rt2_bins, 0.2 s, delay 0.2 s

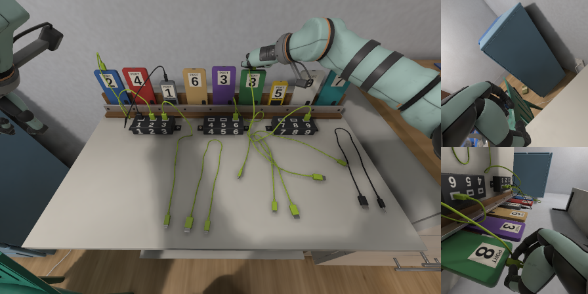R 765 -98 168, 76 4 -65, 0 100 7, 2, tips 11 28 90, 15 48 93, 6 38 53. L 443 325 213, 0 -1 -100, 0 -100 1, 15, tips 14 -20 90, 14 -59 92, 5 -37 62. Base. Head 0 33. Camera 237 1 433, 64 0 -77, 0 -100 0

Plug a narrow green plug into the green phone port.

0 122 128 129 127 129 129 211 127 118 130 126 139 131 128 128 131 128 128 128 128 128 128 208 128 128 128 128 128 128 128 128 128 128 128 128 128 128
